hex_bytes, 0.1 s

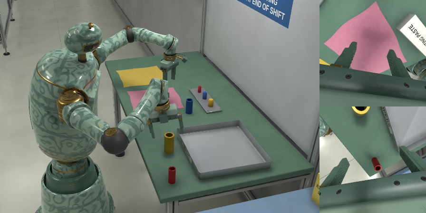R 35 875 1283, 19 98 1, 98 -19 1, 110. L 54 897 1820, 0 100 -1, -57 -1 -82, 67. Base. Camera 1048, 0 50 86, 100 0 0

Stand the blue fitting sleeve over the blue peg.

80080080080080080000080080080080080080064A85C7DF7C1
